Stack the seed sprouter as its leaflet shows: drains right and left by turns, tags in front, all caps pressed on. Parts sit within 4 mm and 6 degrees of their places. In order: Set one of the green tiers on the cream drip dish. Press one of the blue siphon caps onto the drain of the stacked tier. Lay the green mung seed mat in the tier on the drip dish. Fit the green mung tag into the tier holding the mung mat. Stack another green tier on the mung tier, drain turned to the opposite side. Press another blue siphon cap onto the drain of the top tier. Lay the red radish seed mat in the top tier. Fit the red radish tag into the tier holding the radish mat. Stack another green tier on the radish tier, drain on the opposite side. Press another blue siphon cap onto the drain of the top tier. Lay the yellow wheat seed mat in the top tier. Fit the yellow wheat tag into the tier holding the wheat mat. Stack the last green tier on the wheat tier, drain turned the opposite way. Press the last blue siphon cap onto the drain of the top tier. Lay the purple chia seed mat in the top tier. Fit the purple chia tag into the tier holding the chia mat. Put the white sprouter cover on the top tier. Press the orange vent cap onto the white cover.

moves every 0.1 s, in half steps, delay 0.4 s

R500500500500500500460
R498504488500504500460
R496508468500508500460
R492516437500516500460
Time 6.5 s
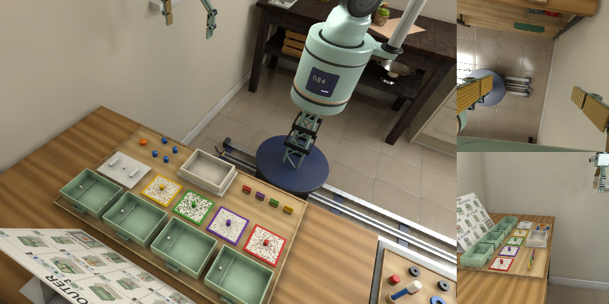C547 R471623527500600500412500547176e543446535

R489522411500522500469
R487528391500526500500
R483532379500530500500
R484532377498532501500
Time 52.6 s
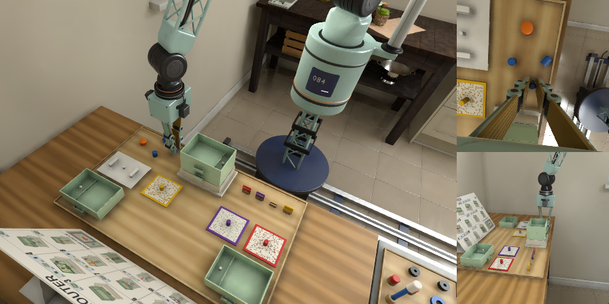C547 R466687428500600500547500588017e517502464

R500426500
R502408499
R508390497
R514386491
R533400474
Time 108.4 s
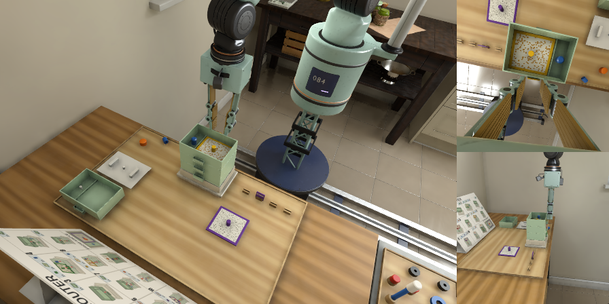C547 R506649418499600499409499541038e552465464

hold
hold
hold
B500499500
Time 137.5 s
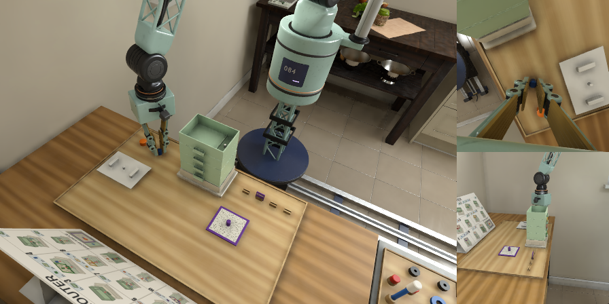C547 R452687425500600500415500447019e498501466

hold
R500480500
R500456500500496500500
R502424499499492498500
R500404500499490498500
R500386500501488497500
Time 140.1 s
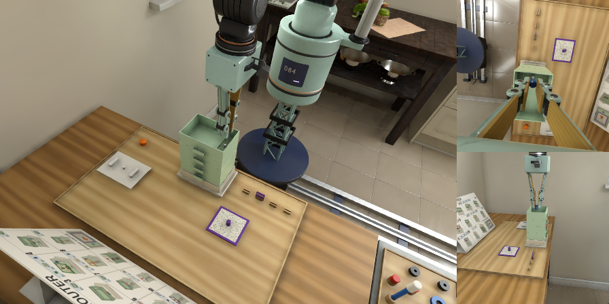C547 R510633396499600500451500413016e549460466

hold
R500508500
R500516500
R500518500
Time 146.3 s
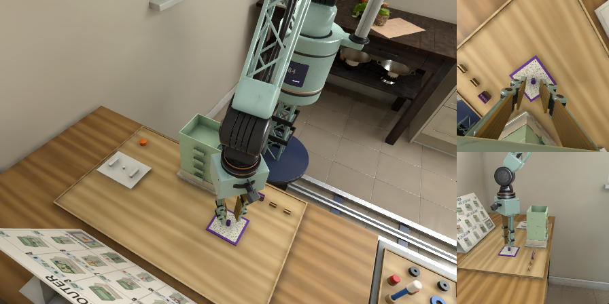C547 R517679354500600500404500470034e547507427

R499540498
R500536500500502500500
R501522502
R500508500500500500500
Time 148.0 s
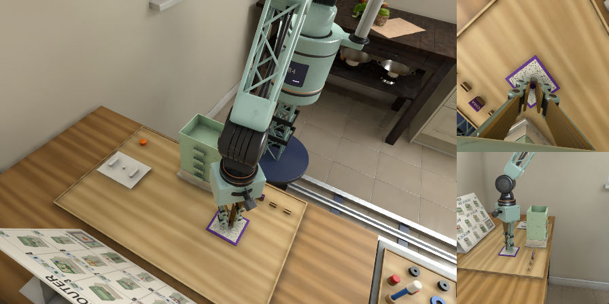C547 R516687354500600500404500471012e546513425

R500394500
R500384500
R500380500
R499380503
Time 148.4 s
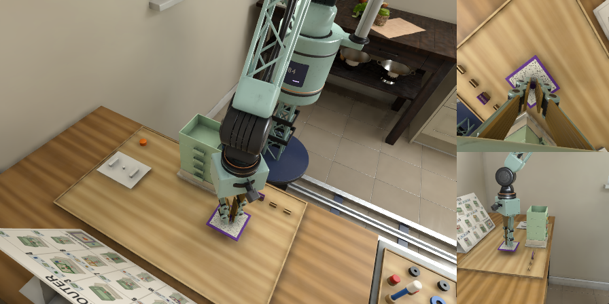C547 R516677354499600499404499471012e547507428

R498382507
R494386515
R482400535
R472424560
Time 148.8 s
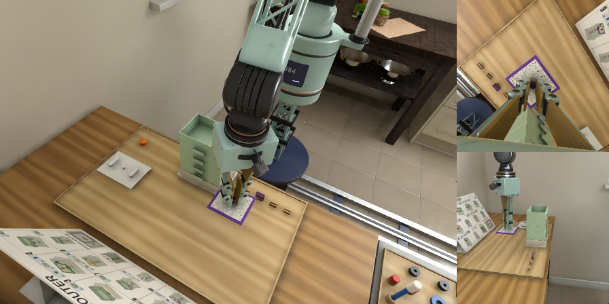C547 R516652354499600499404499471012e551491436

R461454585
R454476602
R450492609
R451498611
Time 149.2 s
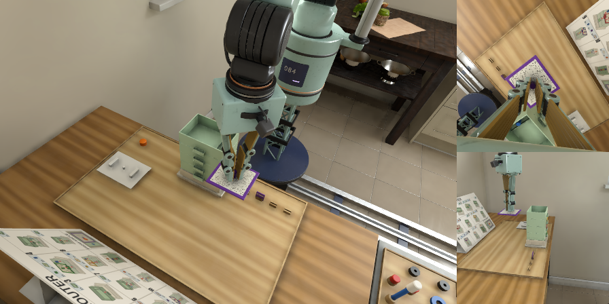C547 R515631358499600499404499471012e553477446

R452498609504498501500
R455500604
R463504586
R471512565
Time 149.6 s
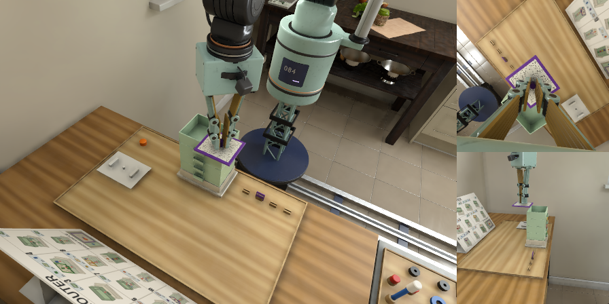C547 R506625378500600498404499471012e549465460

R483522537
R493532517
R497526503
hold
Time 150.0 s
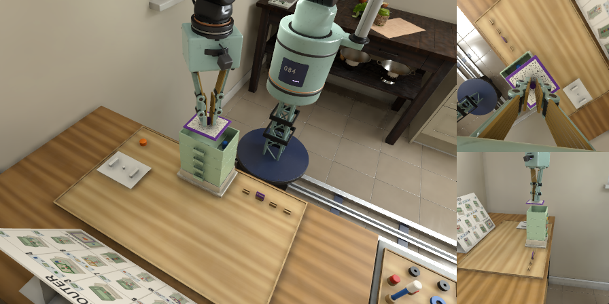C547 R496625401500600498405500470012e543459472

R500498500
hold
hold
hold
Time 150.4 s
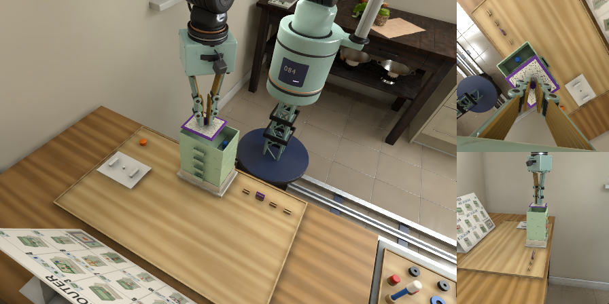C547 R494630404500600500405500470012e541460472

R500516500
R500532500
R499546498
R500544500
R500538500498502501500
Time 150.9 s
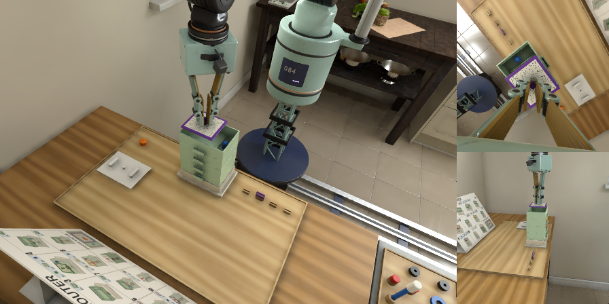C547 R494630404500600500405500470012e541460472

R500530500
R500522500
R500516500
R500510500
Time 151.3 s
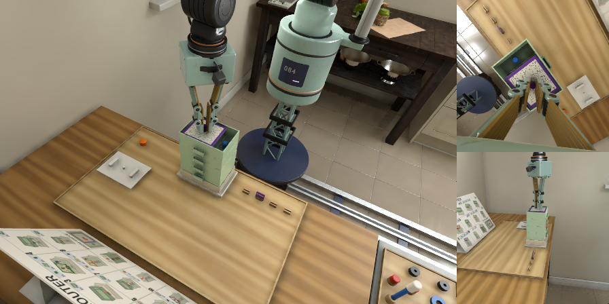C547 R494638404500600500405500470012e538464468

hold
hold
R501500502500500500515
hold
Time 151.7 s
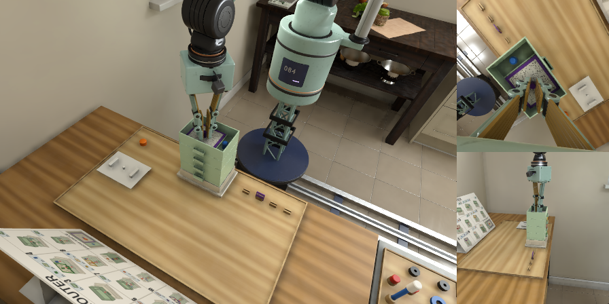C547 R494643404500600500404500471012e536467466

R500500500
hold
hold
hold
R500482500
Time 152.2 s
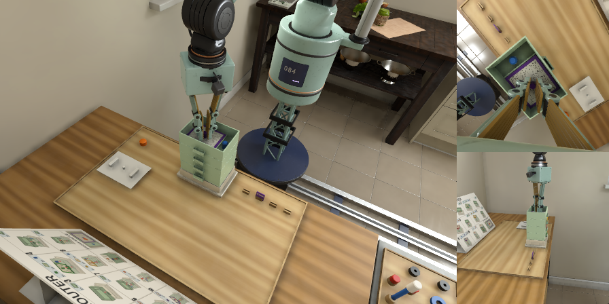C547 R494644404500600500404500471017e536467465

R502462499500504500500
R515442495500510500500
R535436484500518500509
R566452471502522499500
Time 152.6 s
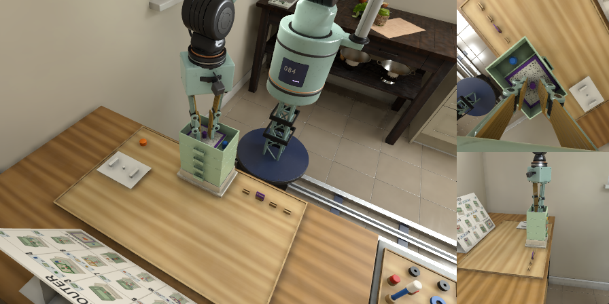C547 R494644404500600500404500471028e536467465

R592472461502524499500
R607490454502524499500
R614492451500524500500
R616494451499524498500
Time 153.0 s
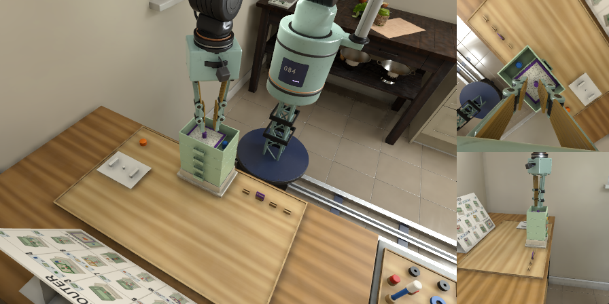C547 R499632402500600499402499480028e542461469

R614502449499524498500
R601526456499526496500
R585552463499528496500
R553586476499528496500
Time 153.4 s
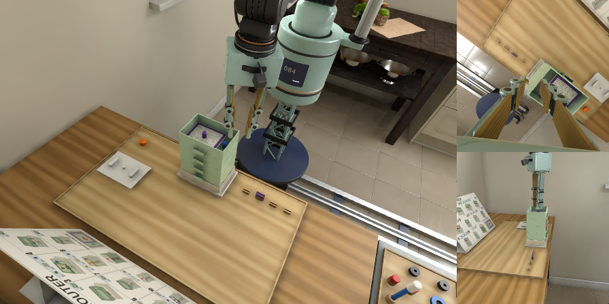C547 R522629392498600500400498498037e556458466

R529610486499528496500
R511624494497526497500
R502626499497526499500
R499620503497524499500
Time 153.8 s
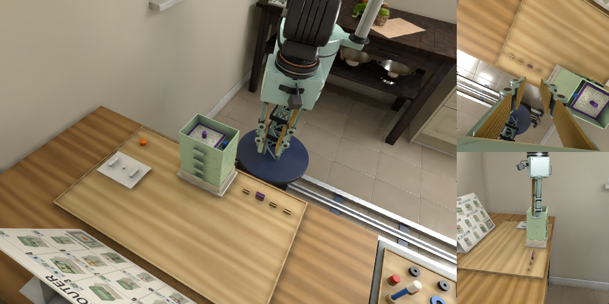C547 R542636384498600501402498518037e567460458

R498610501497520499500
R498584501496514499500
R498556501496508501500
R499528503
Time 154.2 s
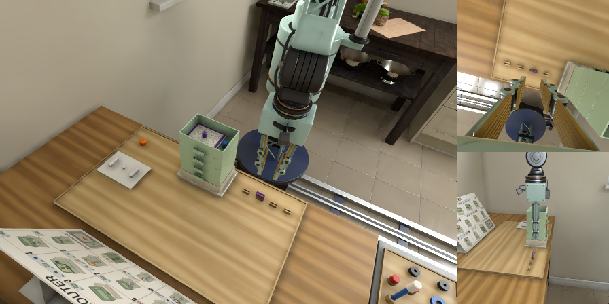C547 R545662383499600502407499537037e565475443

hold
hold
hold
R497512499
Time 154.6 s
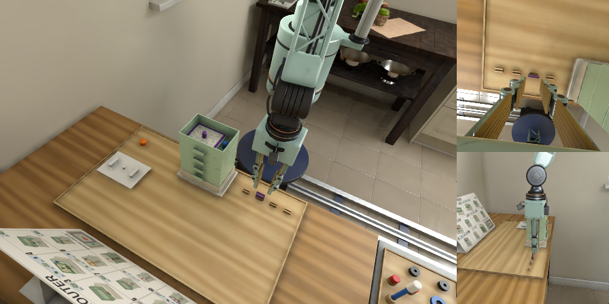C547 R544677383500600501411499546037e562488434

R497524499
R499530498499500498500
R500528500
R500518500
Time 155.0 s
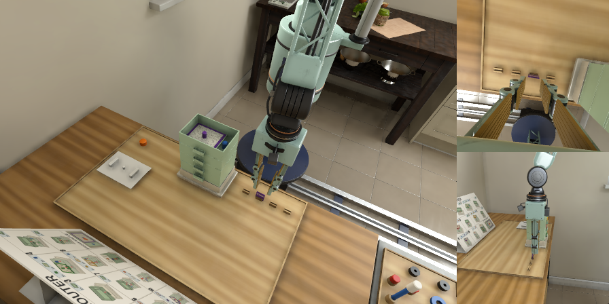C547 R544678383499600500411499546037e562488434

R500508500
hold
R500498500500500500485
hold
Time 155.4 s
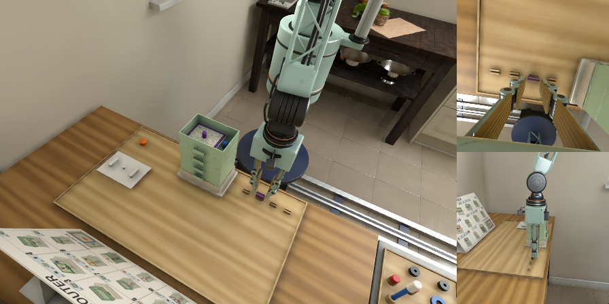C547 R544684383500600500411500546037e560493432

hold
hold
hold
hold
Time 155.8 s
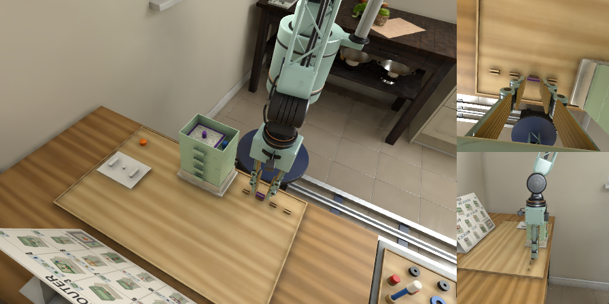C547 R544684383500600500411500546036e560493431

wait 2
R500480500
R500458500
R500428500
R501408502
R501386502
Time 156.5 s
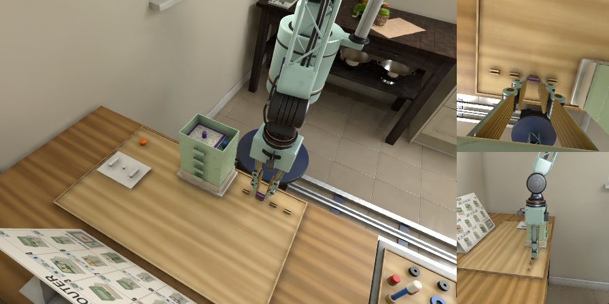C547 R544684383500600500411500546029e560493431

R498374501
R494372502
R491374509
R471384527
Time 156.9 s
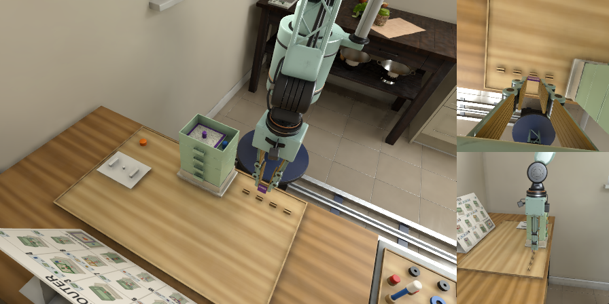C547 R544671383500600499411500546029e562483438

R449398544
R429422564502502499500
R416444577
R410458583
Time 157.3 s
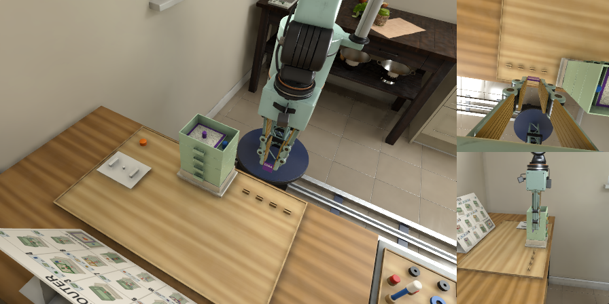C547 R543644384500600499411500546029e566465453

R408464585
R413480582
R419502573
R438536554
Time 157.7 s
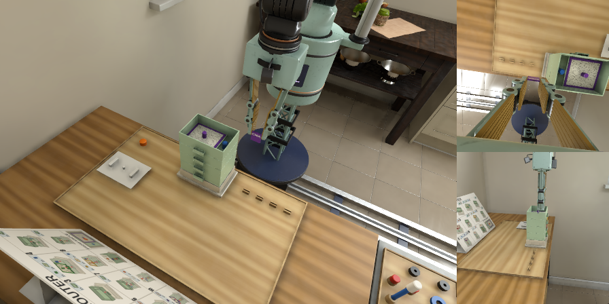C547 R530626396500600498411501546029e562453469

R460564539
R479572520
R492558507
R498530501
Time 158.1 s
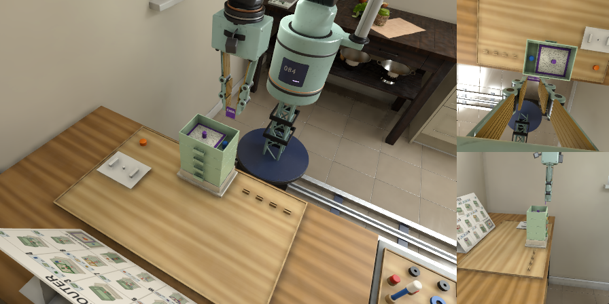C547 R512621413501600498411502546029e553448481

R500512500
hold
hold
R500506500
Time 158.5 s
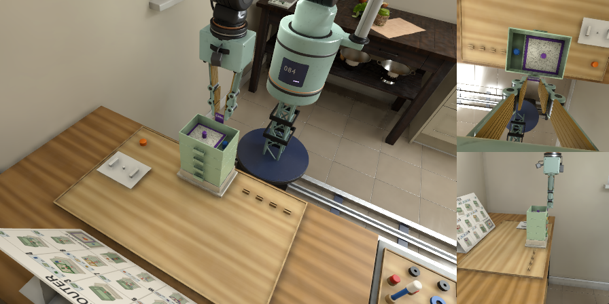C547 R506633418501600500411501546029e545454476

R500510500500498500500
R500514500
R500514500
R500514500
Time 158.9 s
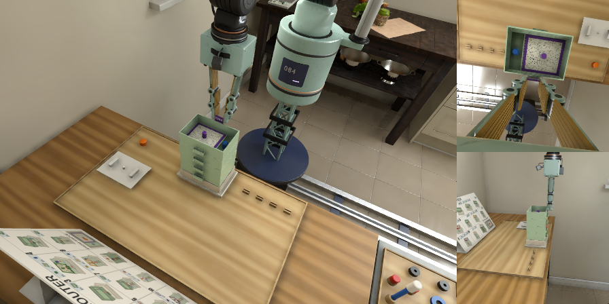C547 R506635418500600500411500546029e545455475

R500514500
R500512500500506500500
R500510500500510500500
R500506500500508500500
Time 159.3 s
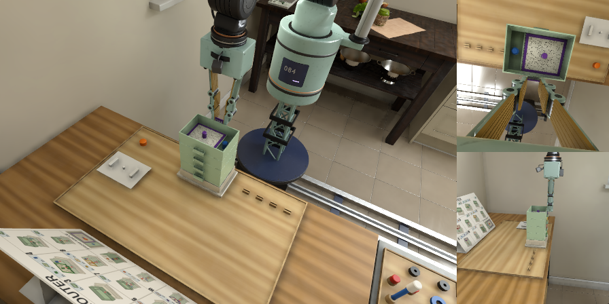C547 R506638418500600500411500546029e544456474

hold
hold
R500500500500500500510
R500500500500500500509
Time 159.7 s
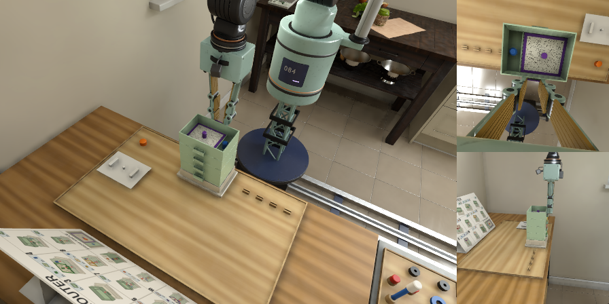C547 R506641418500600500413500549029e543458473

hold
hold
hold
hold
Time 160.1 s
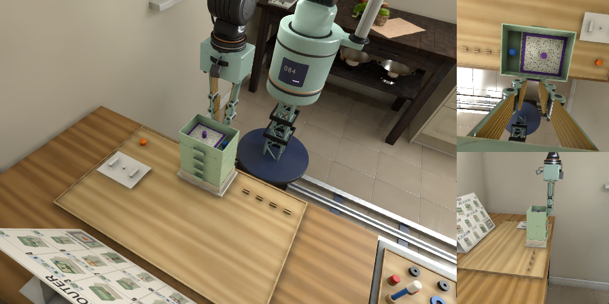C547 R506641418500600500413500550031e543458473

R500480500
R497458499
R489432497
R471422495
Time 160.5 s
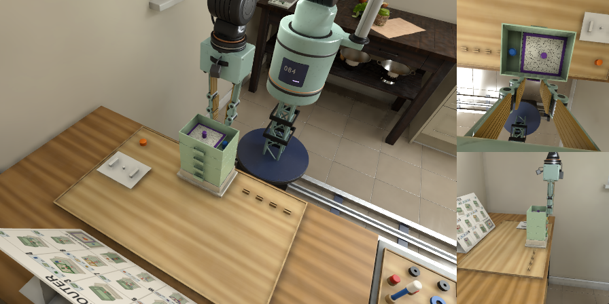C547 R506641418500600500413500550038e543458473

R442432490
R412452483502498499540
R387486479502498499540
R376506476500500500540
